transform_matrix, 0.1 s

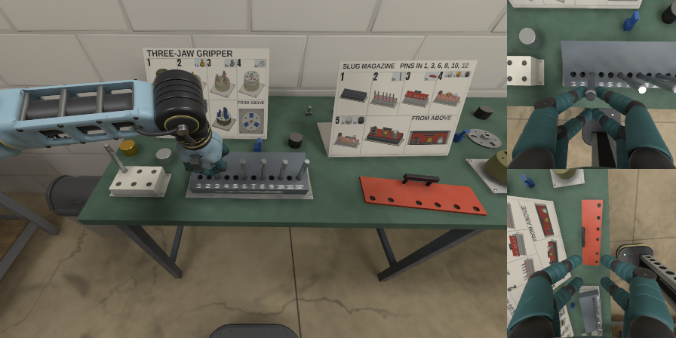R 459 -502 346, 8 -1 -100, -99 10 -9, 26, tips 19 -21 131, 19 21 131, -19 21 131, -19 -21 131. L 462 102 176, 33 1 -94, -1 -100 -2, 7, tips 19 11 130, 19 -13 131, -19 -4 130, -19 6 130. Base. Head 0 50. Camera 131 -1 554, 64 0 -77, 0 -100 0
right matrix: -0.100 -0.991 0.085 0.459 -0.995 0.099 -0.011 -0.502 0.003 -0.085 -0.996 0.346; gripper: 0.026; thumb: 0.019 -0.021 0.131; index: 0.019 0.021 0.131; middle: -0.019 0.021 0.131; ring: -0.019 -0.021 0.131
left matrix: 0.943 -0.005 0.332 0.462 -0.010 -1.000 0.013 0.102 0.332 -0.015 -0.943 0.176; gripper: 0.007; thumb: 0.019 0.011 0.130; index: 0.019 -0.013 0.131; middle: -0.019 -0.004 0.130; ring: -0.019 0.006 0.130
base: 0.000 0.000 0.000
head: 0.000 0.871

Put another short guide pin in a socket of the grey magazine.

right thumb: 0.019 -0.022 0.131
left matrix: 0.942 -0.005 0.334 0.464 -0.010 -1.000 0.012 0.102 0.334 -0.014 -0.942 0.169; gripper: 0.000; thumb: 0.019 -0.007 0.121; index: 0.019 0.016 0.114; middle: -0.019 0.022 0.112; ring: -0.019 -0.021 0.113
